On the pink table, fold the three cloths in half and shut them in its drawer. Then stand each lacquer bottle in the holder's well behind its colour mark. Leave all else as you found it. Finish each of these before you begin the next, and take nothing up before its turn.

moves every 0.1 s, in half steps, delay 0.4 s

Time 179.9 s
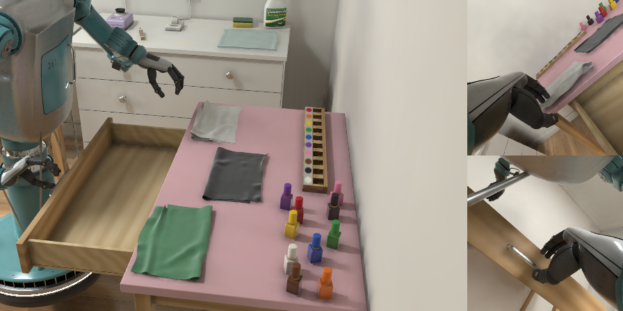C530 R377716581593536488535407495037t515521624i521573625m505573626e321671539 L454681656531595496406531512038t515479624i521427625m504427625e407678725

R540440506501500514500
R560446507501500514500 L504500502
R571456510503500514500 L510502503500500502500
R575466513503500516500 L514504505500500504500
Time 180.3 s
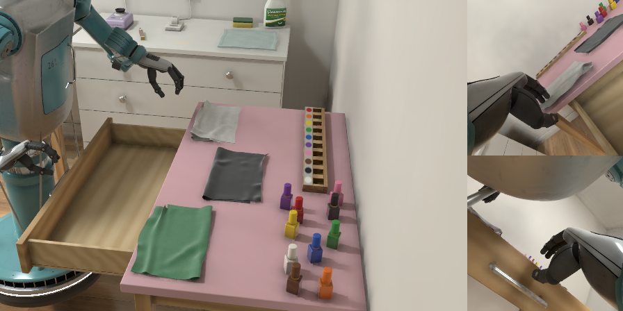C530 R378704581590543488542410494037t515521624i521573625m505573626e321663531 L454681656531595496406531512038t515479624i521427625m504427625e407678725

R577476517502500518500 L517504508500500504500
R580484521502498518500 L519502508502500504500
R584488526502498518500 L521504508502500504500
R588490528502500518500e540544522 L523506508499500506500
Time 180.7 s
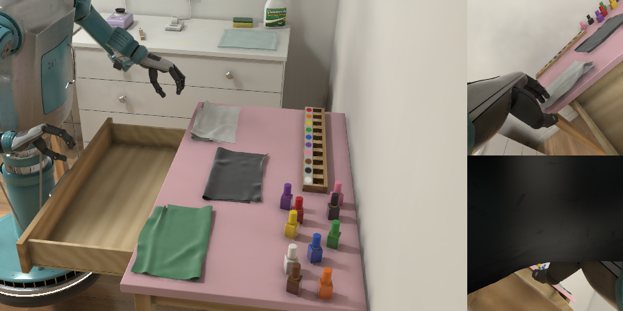C530 R391694583584553488552415493037t515521624i521573625m505573626e324658526 L455682656530595496406530512038t515479624i521427625m504427625e407678725

R591492532504500518500e549554531 L525504510499500506500
R593492534504500518500e557558539 L527504510501500506500
R591492534502500520500e566558546 L527506510501500506500
R591492534502500522500e578552549 L527506510
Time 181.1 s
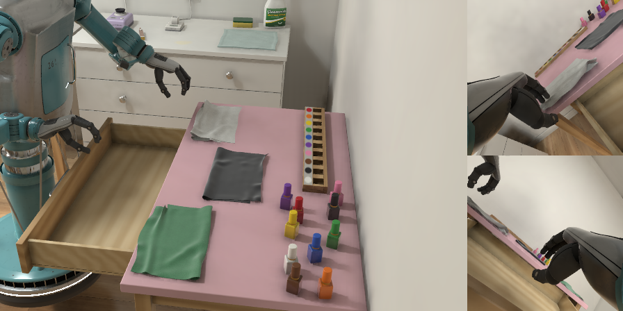C530 R408691587576564490564423492038t515521624i521573625m505573626e329662527 L460683658527596497405527512038t515479624i521427625m504427625e408677726

R589494536504500524500e588546552 L527506510499500506500
R587494536506500527500e597538555 L529506511501500506500
R585494536503500528500e601528557 L529506511501500506500
R581494535503500530500e603516559 L529506511499500506500
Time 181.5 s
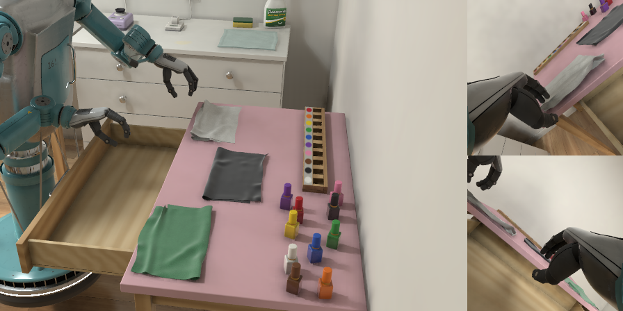C530 R427690595566575491574434490038t515521624i521573625m505573626e341674534 L465684660522597497403523512038t515479624i521427625m504427625e410675727

R577492535505500531500 L527506510499500506500
R575494535505500529500 L527506510501500506500
R573494535504500526500 L527504510501500506500
R569494534504498524500 L525504510499500506500
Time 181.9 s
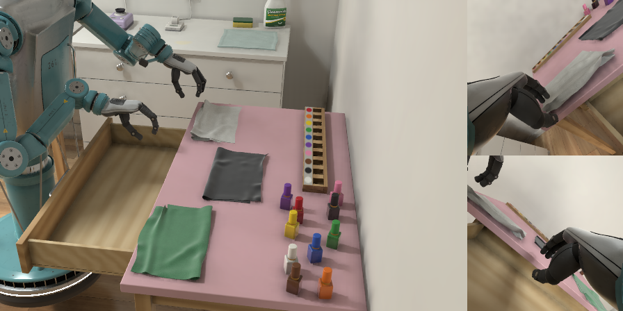C530 R445689602550586493586450489038t515521624i521573625m505573626e361682546 L471685662518598498402518513038t515479624i521427625m504427625e412673728

R563496534504498522500e574472545 L523504508500500504500
R560498529502500520500e569466534 L521504508502500504500
R556498527502500518500e561466536 L521504508502500504500
R550498527502500518500 L519506508500500504500
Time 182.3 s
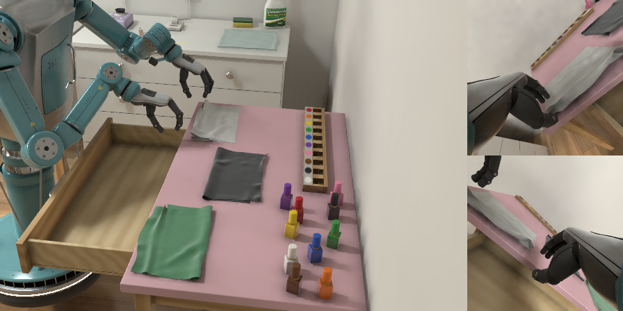C530 R458688609533594495593467487038t515521624i521573625m505573626e381682559 L476686664514599498402514513038t515479624i521427625m504427625e414671728

R542498524503500516500 L516504505
R531498517503500510500 L512502503500500502500
R515498507502500504500
hold
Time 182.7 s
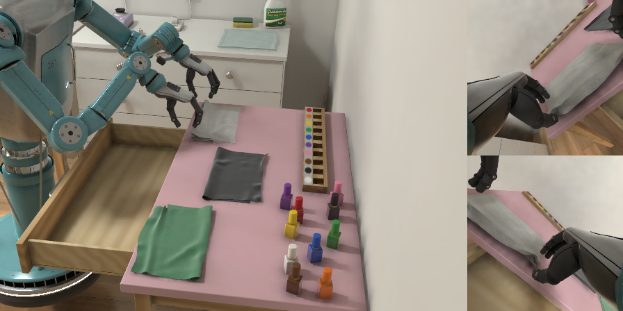C530 R472688616515599498598484487038t515521624i521573625m505573626e396675568 L481687666510600499401510513038t515479624i521427625m504427625e416670728

R498500500
hold
R500506500 L500506500
R504516498500500502500 L500514498500500502500
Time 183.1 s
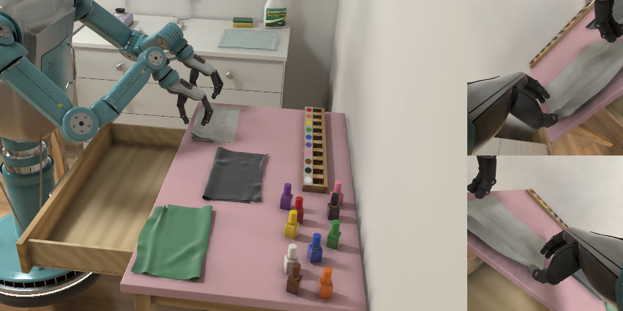C530 R477688619508600499599492487038t515521624i521573625m505573626e402671574 L483688667508600499401509513038t515479624i521427625m504427625e417669727

R506522497 L502522496
R506522497 L502524496502500502500
R504522496500500502500 L500522498
R502522498 L500520498
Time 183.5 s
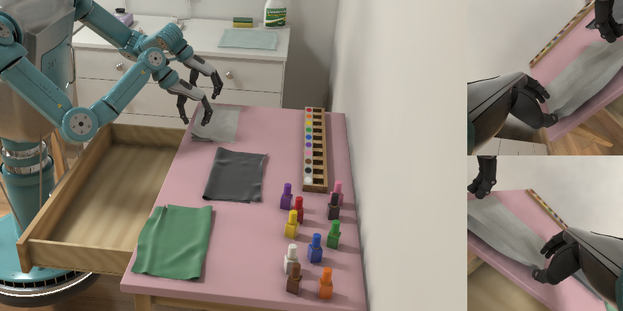C530 R477688619509600499599491487038t515521624i521573625m505573626e402671574 L483689667508600499401509513038t515479624i521427625m504427625e416669727

R502520500 L500520500
R500516500 L500516500
R500510500 L500510500
R500506500 L500508500
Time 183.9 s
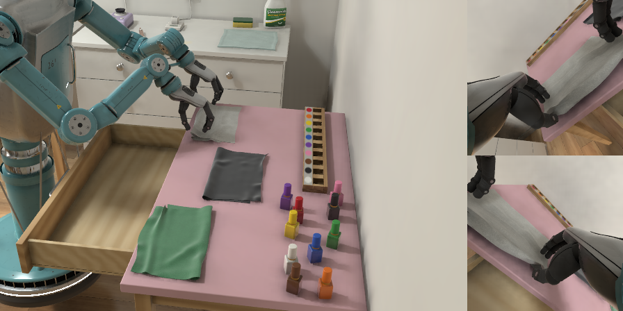C530 R478693619507600499599493487038t515521624i521573625m505573626e401672574 L483693666507600499401507513038t515479624i521427625m504427625e416670726

R500504500
L500502500
hold
hold
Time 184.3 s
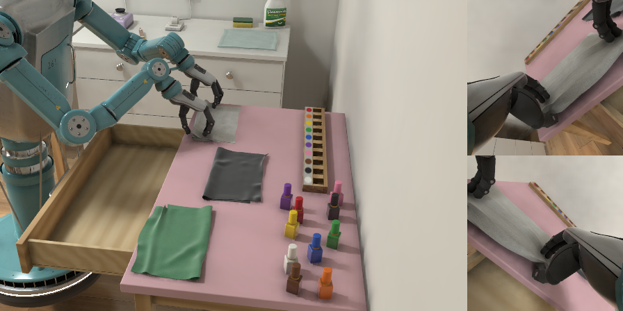C530 R478696619507600499599493487038t515521624i521573625m505573626e400673574 L483696666507600499401507513038t515479624i521427625m504427625e414671726

R500500500t500504500i500496500m499494499 Lt500494500i500504500m500504500
hold
Rt500504500i500496500m500495500 Li500504500m500504500
Rt500503500i500496500m500496500 Lt500496500i500504500m500504500
Rt500503500i500496500m500496500 Lt500496500i500504500m500504500
Rt500503500i500496500m500495500 Lt500496500i500504500m500504500
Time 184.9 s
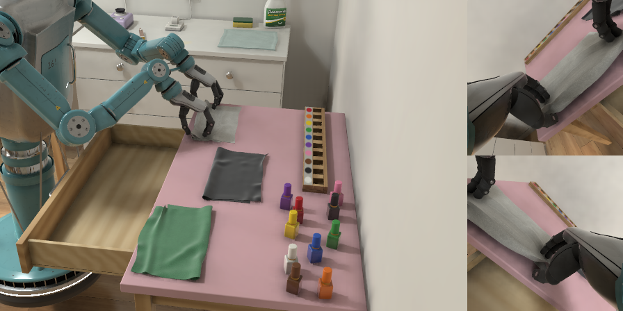C530 R478697619507600499599493487036t515521624i521572625m504572625e400673574 L483697666507600499401507513036t515478624i521428625m504428625e414672726

Rt500503500i500496500m500496500 Lt500496500i500505500m500504500
Rt500504500i500496500m500495500 Lt500496500i500505500m500504500
Rt500504500i500496500m500495500 Lt500496500i500505500m500504500
Rt500504500i500495500m500495500 Lt500496500i500505500m500504500
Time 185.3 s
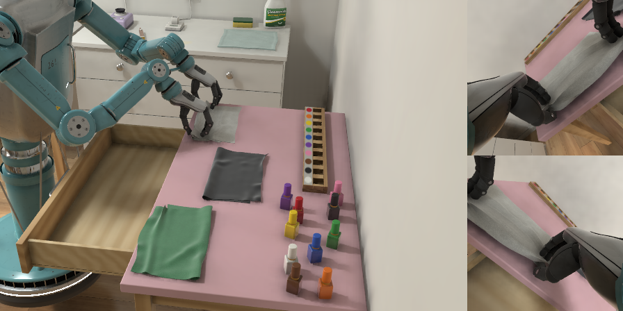C530 R478697619507600499599493487025t515526624i521567625m504565625e400673574 L483697666507600499401507513024t515472624i521433625m505434625e414672726

Rt500504500i500495500m500495500 Lt500496500i500505500m500504500
Rt500504500i500495500m500495500 Lt500496500i500505500m500504500
Rt500504500i500495500m500495500 Lt500496500i500505500m500504500
Rt500504500i500495500m500495500 Lt500496500i500506500m500505500
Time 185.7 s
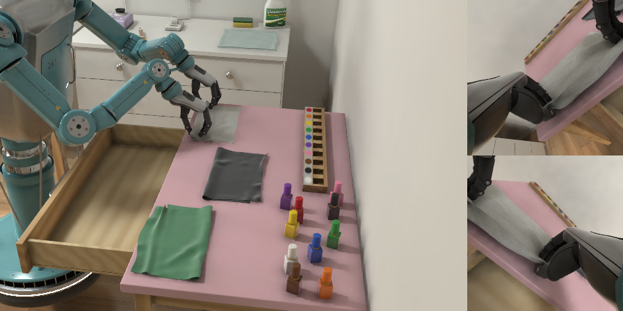C530 R478697619507600499599493487017t515529624i521562625m504560625e400673574 L483697666507600499401507513015t515468624i521438625m505438625e414672726

Rt500504500i500495500m500495500 Lt500495500i500506500m500505500
Rt500504500i500494500m500494500 Lt500495500i500507499m500505500
Rt500505500i500494499 Lt500493500i500507498m500506500
Rt500505500i500494498 Lt500497499i500504499m500506500
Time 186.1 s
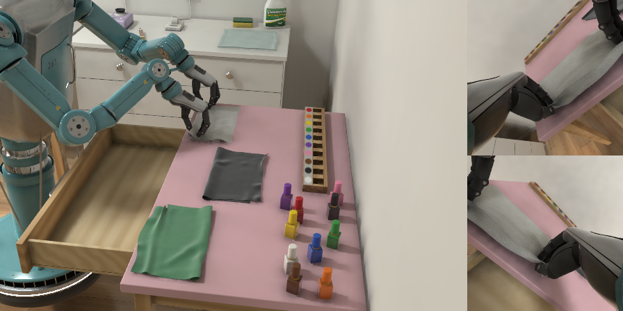C530 R478697619507600499599493487005t515535624i521556626m504553625e400673574 L483697666507600499401507513004t515463624i521445626m505443625e414672726

Rt500503499i500497499 Lt500494498i499504499m500502499
Rt501518494i498487495m501493496 Lt502478492i498514495m500507496
Rt503531485i497478489m502488493 Lt504464484i497522489m500511493
Rt505541477i496471484m502485490 Lt506455475i496529484m501515491
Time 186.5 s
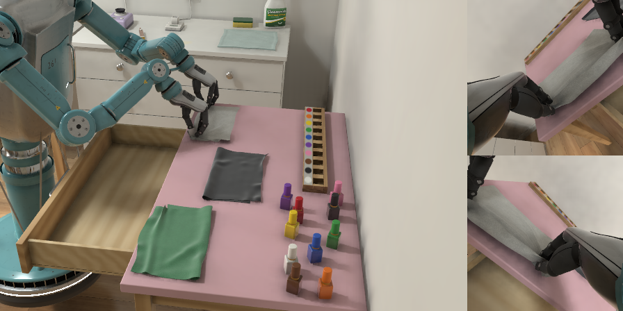C530 R478697619507600499599493487000t515536625i521551626m504549627e400673574 L484696666507600499401507513000t515463626i522448626m504447626e414671726

Rm502486491
hold
Rt505539478 Lm502513492
Ri496473485
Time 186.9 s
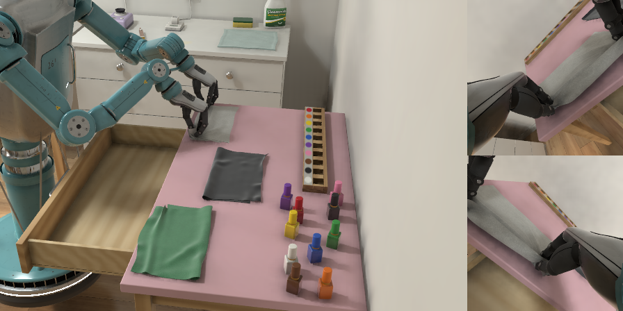C530 R478697619507600499599493487000t515537625i521550625m503547626e400673574 L484696666507600499401507513000t515462626i522450626m503449626e414671726

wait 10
R500492500 L500494500
R500484500 L500486500
R500476500 L502476500t506457476
R500474500 L502472500
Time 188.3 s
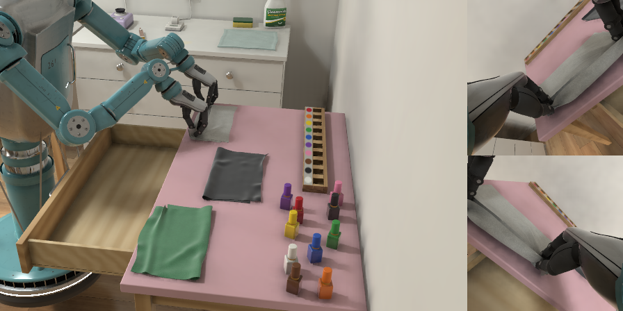C530 R478697619507600499599493487000t516539625i522550625m504546625e400673574 L483696666507600499401507513000t514462625i521450626m504450626e414671726

R500474500 L500474500
R500478500 L500478500
R500486500 L500486500
Le506492505
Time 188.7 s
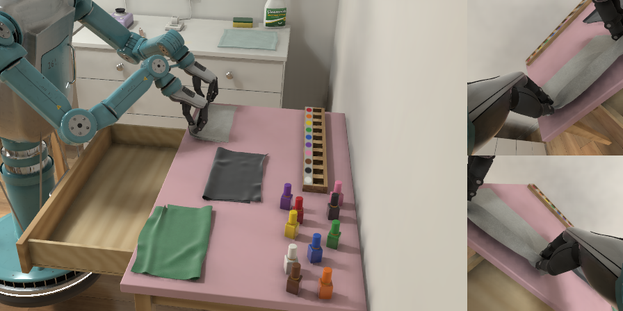C530 R478693619507600499599493487000t516539625i522550625m504546625e401673574 L484693666507600499401507513000t514461625i522450626m504450625e415671726

hold
hold
hold
hold
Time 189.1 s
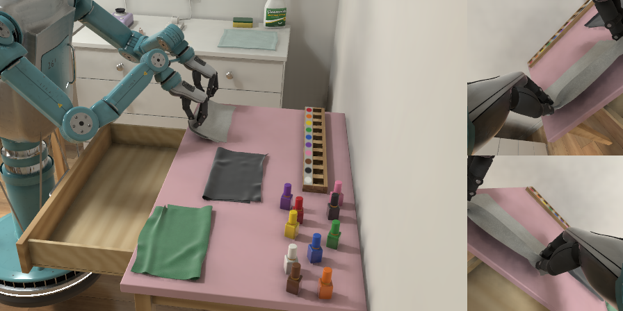C530 R478689619507600499599493487000t516539625i522550625m504546625e402671575 L483689666507600499401507513000t514461625i522450626m504450625e417669726

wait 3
R498488500500500498500 L498488500
R498474500500500496500 L498474500498500498500
R496466500500500496500e511488491 L496466500498500496500
R494466499500500496500e516482483 L494466499500500496500
R492462497e518476478 L494462497500500496500
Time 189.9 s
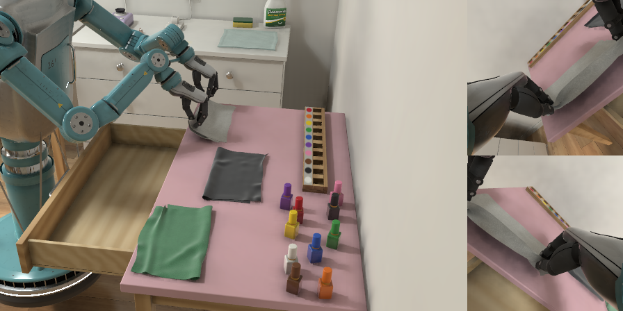C530 R478689619507600499599493487000t516539625i522550625m504546625e402671575 L483689666507600499401507513000t514461625i522450626m504450625e417669726

R490460495498500496500e518472474 L492460495498500496500
R490460495499500494500e517470471 L488460495498500496500
R489462493e517470469 L487462493501500494500
R485462489500500496500e513472469 L485462491501500494500
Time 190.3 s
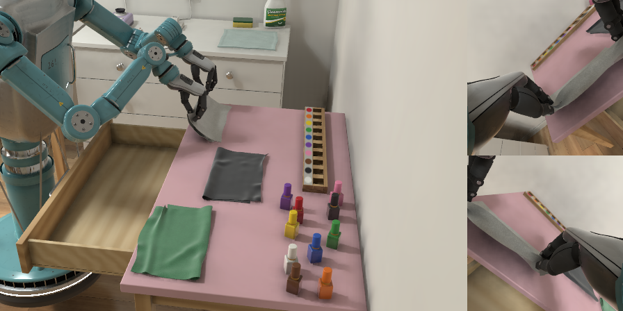C530 R477683619510600499599490487000t516539625i522550625m504546625e404669573 L483683666510600499401510513000t514461625i522450626m504450625e418667727

R479462484499500494500e506482472 L481462486499500494500
R474460478499500492500e498490474 L476460478499500492500
R470460473499500492500e493494471 L470462471499500492500
R467466465499500492500 L467464465499500492500
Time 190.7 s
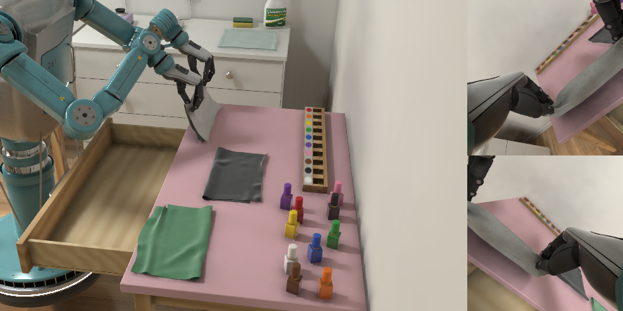C530 R475675618513599498598487487000t516539625i522550625m504546625e408663567 L481674665513599498402513513000t514461625i522450626m504450625e420665726

R465472461499500492500 L465470461501500492500
R466482459 L468482459501500494500
R468492457500500496500 L470492457498500496500
R466500453 L468500453
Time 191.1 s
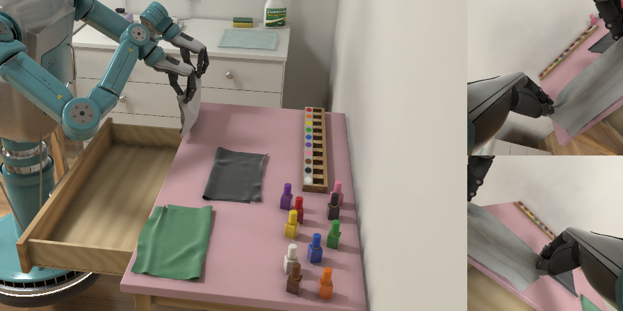C530 R470666613519598498597481487000t516539625i522550625m504546625e408660561 L476666660519598497403519513000t514461625i522450626m504450625e423664722

R464504449 L467504447
R467508447 L467506445
R469510447 L469510447
R472512453 L472512453
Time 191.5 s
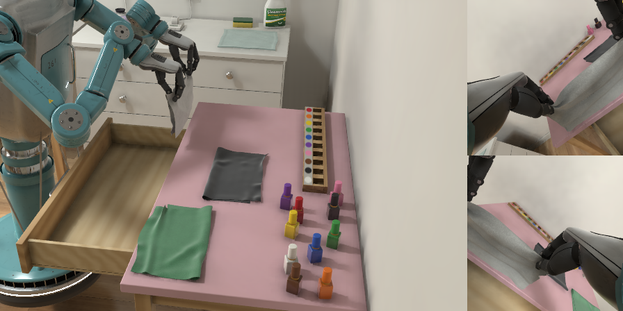C530 R463662604524597497596476487000t516539625i522550625m504546625e403661553 L469662652524597497404524513000t514461625i522450626m504450625e425664715

R478512460e462496458 L478514460
R485514471498500502500 L485516471
R492516481500500504500 L492518481500500502500e499502490
R497524488 L497524488502500504500
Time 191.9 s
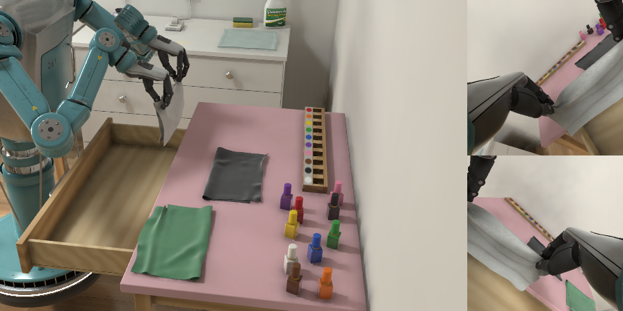C530 R456663593524597497596476488000t516539625i522550625m504546625e393663542 L462663641524597497404524512000t514461625i522450626m504450625e425665704

R499532490501502506500 L499530492501500506500
R499538492499502506500 L499536492499500506500
R500540496499500506500 L500538496499500506500
R502538498 L502538498
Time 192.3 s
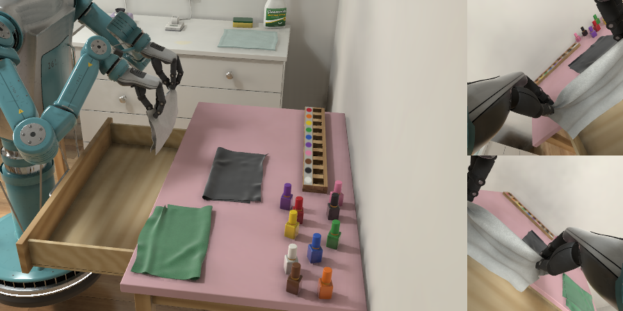C530 R452666587523597497596477488000t516539625i522550625m504546625e387662536 L458666634523597497404523512000t514461625i522450626m504450625e424667699

R502532498502500504500 L500534498500502504500
R500518498 L500520500
R500508500
hold
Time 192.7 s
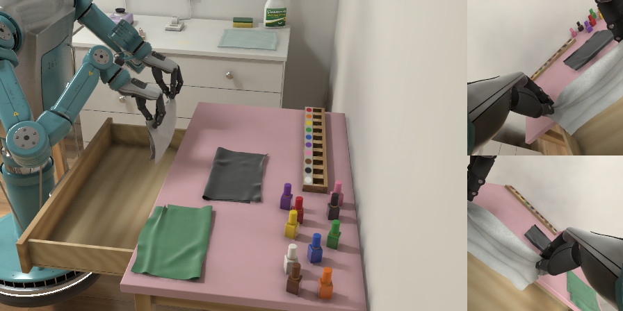C530 R452674585519598497597481487000t516539625i522550625m504546625e383664535 L458674632519598497403519512000t514461625i522450626m504450625e422669699

hold
hold
hold
hold
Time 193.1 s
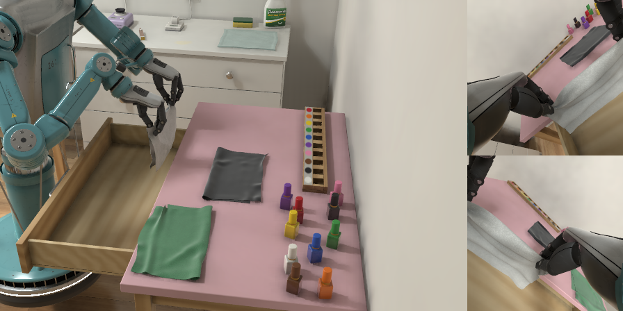C530 R452678585517598498598483487000t516539625i522550625m504546625e381666535 L458678632517598497402517513000t514461625i522450626m504450625e420671701

hold
hold
hold
hold
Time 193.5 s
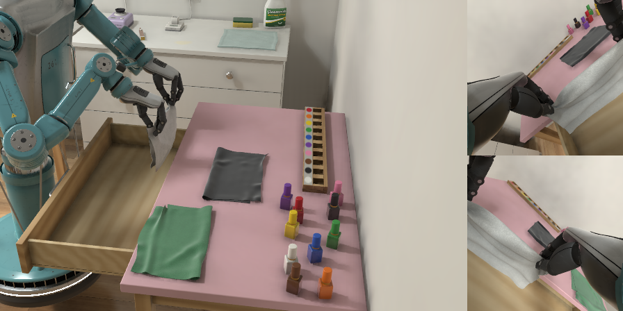C530 R452678585517598498598483487000t516539625i522550625m504546625e381666535 L458678632517598497402517513000t514461625i522450626m504450625e420671701

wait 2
R502506498500500502500 L502508498502498502500
R504514496 L506516497
R507522495502500504500 L506522497502500504500
R507524495502500504500 L506522499
R506524497500500504500 L506524499500500504500
R504526496500500504500 L506528499500500504500
